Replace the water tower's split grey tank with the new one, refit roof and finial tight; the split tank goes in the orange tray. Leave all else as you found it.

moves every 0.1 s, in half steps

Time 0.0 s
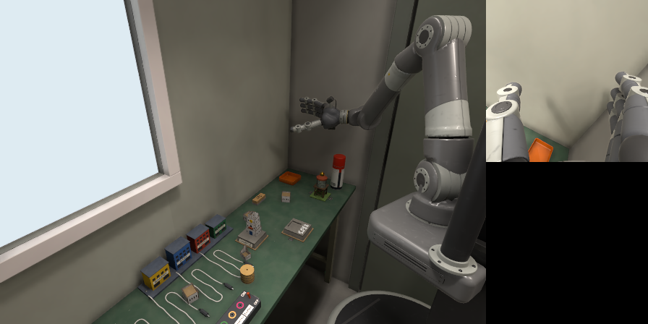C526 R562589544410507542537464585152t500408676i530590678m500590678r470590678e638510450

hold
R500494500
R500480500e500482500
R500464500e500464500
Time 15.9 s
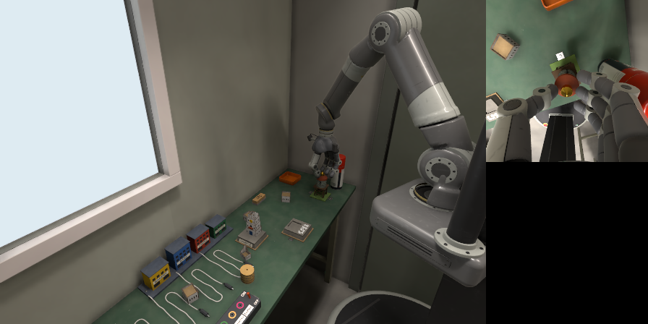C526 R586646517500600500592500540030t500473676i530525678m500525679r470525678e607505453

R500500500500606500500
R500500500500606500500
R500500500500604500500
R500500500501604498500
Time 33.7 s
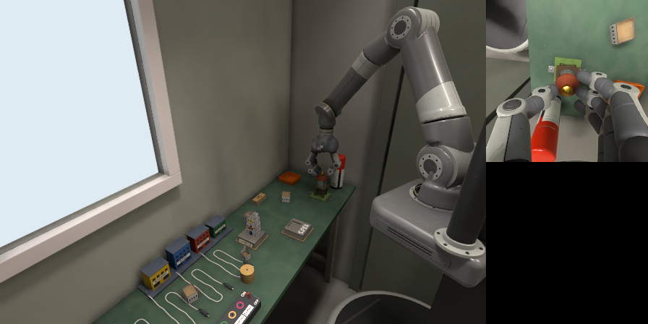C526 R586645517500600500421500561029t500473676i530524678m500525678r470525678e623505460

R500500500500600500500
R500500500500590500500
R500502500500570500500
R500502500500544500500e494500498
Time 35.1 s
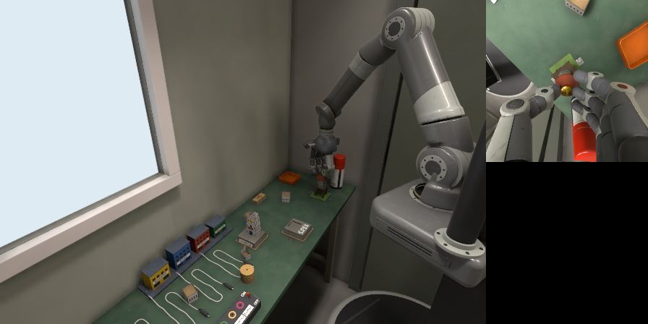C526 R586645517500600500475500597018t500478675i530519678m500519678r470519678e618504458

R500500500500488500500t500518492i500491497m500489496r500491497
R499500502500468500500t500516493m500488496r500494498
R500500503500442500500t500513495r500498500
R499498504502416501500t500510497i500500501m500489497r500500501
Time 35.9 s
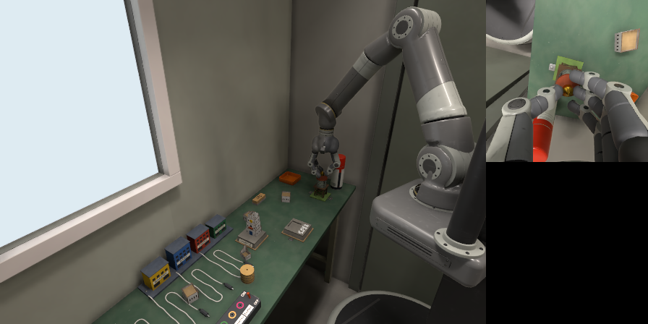C526 R586645517500600500405500532016t500481675i530513676m500520678r470513676e625505461

R497500500500400500500t500502499i500503501r500503501
R497500500500400500500i500503501m500495499r500503501
R500500500500400500500t500502500
R500500500500400500500t500504499i500501500m500495498r500501500
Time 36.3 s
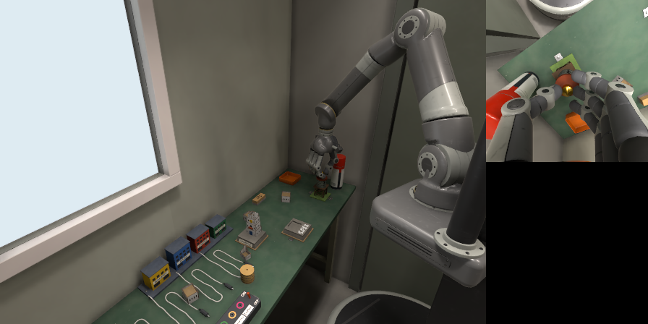C526 R586645517500600500410500457017t500479675i530516677m500520679r470516677e631506464

R500500500500400500500t500505499m500494498
R500500500500400500500i500499500r500499500
R500500500500400500500
R500500500500400500500e534512518
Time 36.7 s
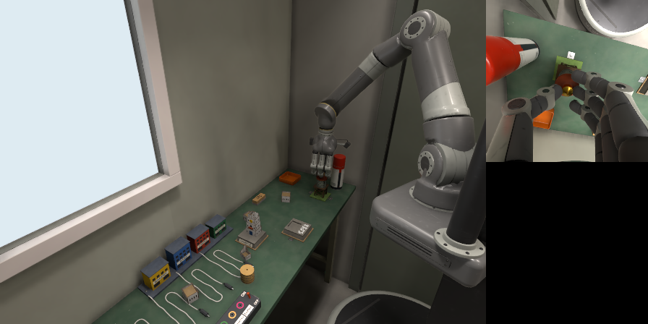C526 R586645517500600500466500406017t500480676i530515677m500519678r470516677e636508467

R501500498500402500500t500503499m500495499
R501500498500402500500t500502499i500501500m500496499r500501500
R500500500500410500500
R500502500500428500500t500501500i500502501r500502501
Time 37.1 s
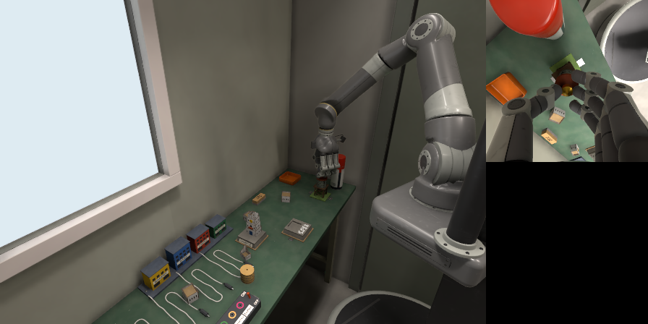C526 R586645517500600500538500408017t500479676i530516677m500519679r470516677e643510470

R500498500500454500500
R500492500t500503499m500495498
R500492500t500503499m500496499
Rt500502499
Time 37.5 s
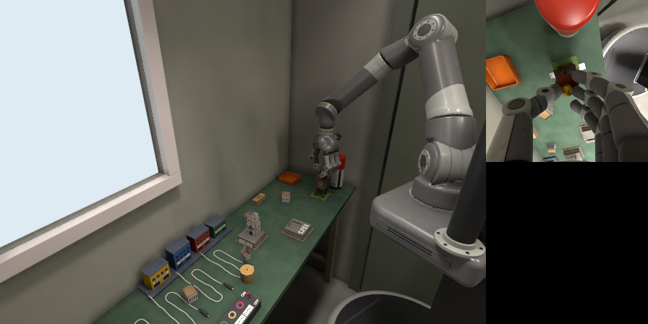C526 R586644517500600500556500417017t500479676i530517678m500519678r470518678e645511470

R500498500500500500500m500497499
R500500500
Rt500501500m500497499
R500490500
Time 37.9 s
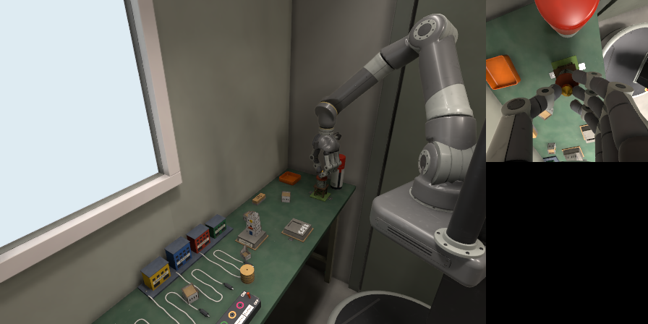C526 R586644517500600500556500417018t500478676i530517678m500519679r470518678e645511470

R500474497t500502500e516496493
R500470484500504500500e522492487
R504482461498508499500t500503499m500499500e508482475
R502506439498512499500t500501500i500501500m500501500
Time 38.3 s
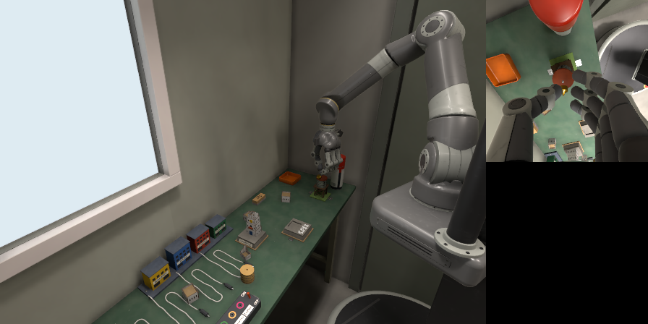C526 R586639513500600500554500416014t500480676i530517678m500517678r470518678e647508467

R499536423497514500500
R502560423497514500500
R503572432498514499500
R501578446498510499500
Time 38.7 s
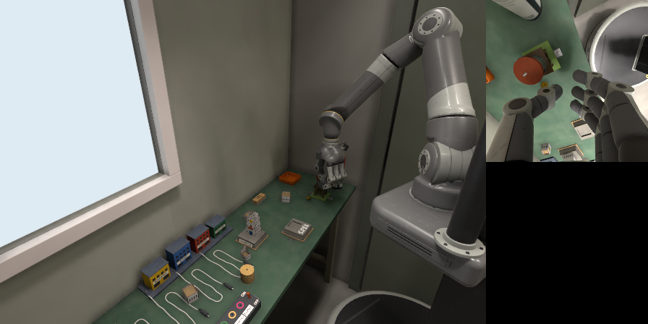C526 R586650497501600499544499410015t500480676i530518678m500518678r470518678e643507466

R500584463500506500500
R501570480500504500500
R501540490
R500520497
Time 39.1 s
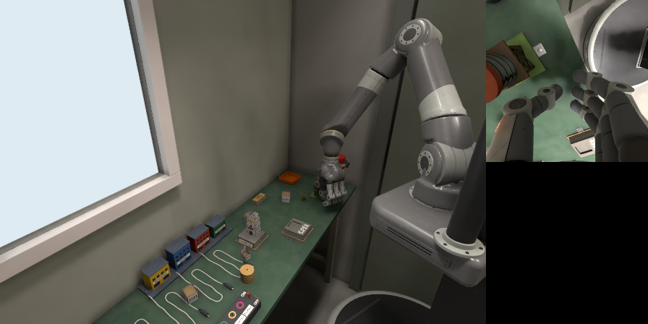C526 R586665492501600498541498409015t500480676i530518678m500518678r470518678e636513474

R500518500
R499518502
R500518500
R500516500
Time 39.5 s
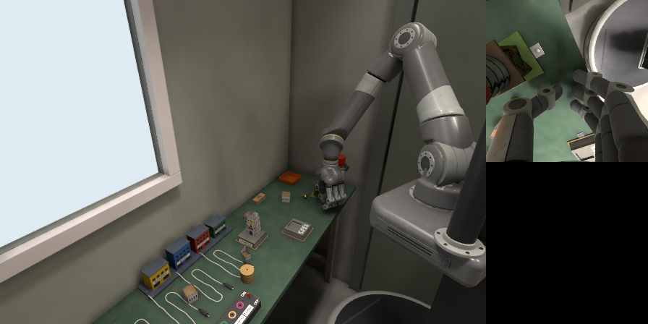C526 R586669492501600498541498409015t500480676i530518678m500518678r470518678e634516476

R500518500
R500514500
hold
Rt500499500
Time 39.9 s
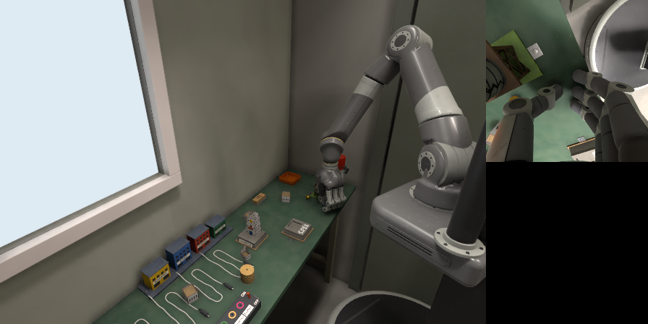C526 R586671492501600499541498409014t500481676i530518678m500518678r470518678e633517478

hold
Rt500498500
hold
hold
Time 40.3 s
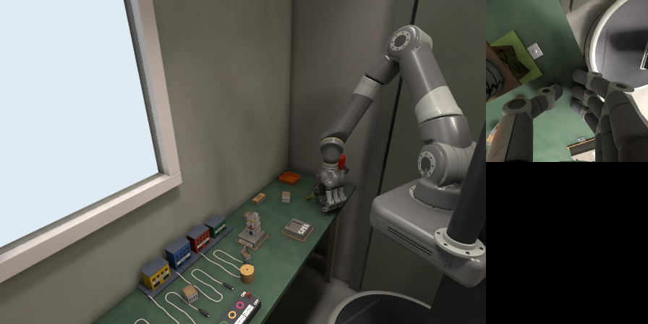C526 R586672492501600499541498409015t500480675i530518678m500518678r470518678e633517478

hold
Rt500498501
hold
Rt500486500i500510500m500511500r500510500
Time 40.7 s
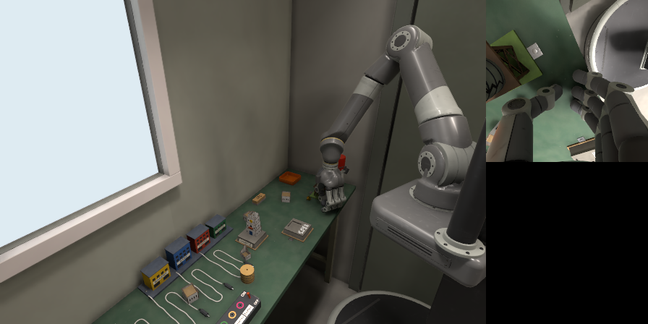C526 R586672492501600499541498409015t500480675i530518678m500518678r470518678e633517478

Rt500484499i500513502r500513502
Rt500485498i500518504m500510500r500518504
Rt500484498i500518503m500505500r500518503
Rt500496500i500519502r500518502
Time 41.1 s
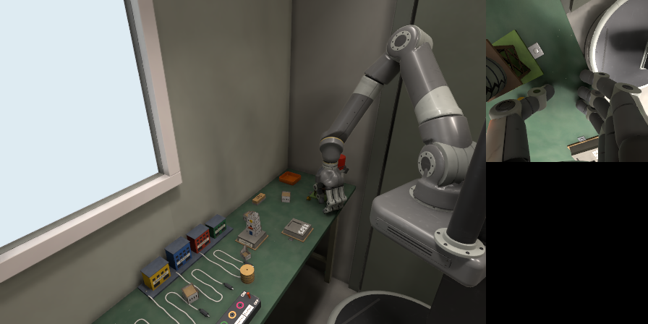C526 R586671492501600499541498409040t500466674i530530680m500529678r470529680e633517478

Rt500503501i500519502r500519502
Ri500519501r500519501
Rt500505501i500519500r500519500
Rt500503501i500519499r500519500
